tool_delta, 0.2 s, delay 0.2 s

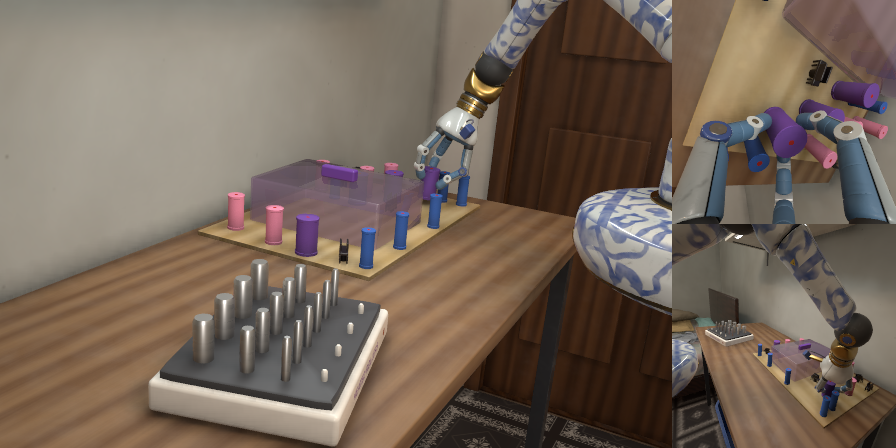R 216 380 1493, -43 90 -10, -79 -32 53, 34, tips 0 -24 146, 21 12 146, -22 12 146. Base. Camera 445, 2 31 95, 100 -6 0

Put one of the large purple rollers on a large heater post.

R546520436502501495486t500509496i489493495m513493495 B500500500
